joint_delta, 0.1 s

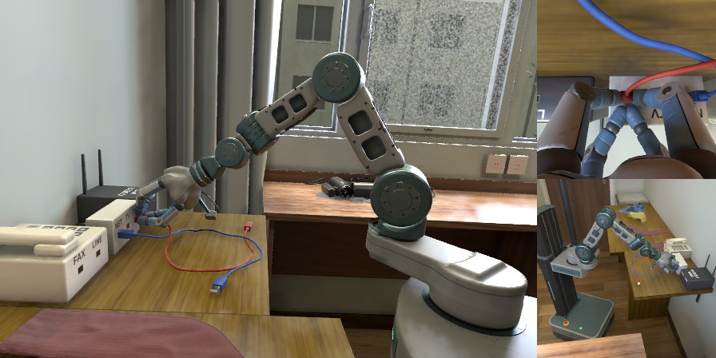R joints 29 -33 26 109 -19 -7 -61, 759 74 53, 72 38 -58, 4 81 58, 10, tips 0 -20 155, 20 0 156, 0 9 151, -8 0 151. Torso joints 539. Base. Camera 167 639 321, 41 -89 -21, -90 -43 6

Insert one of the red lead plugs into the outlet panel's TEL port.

R496502511487499486498491t500519490i470500482m500481487r519500487 B500500500
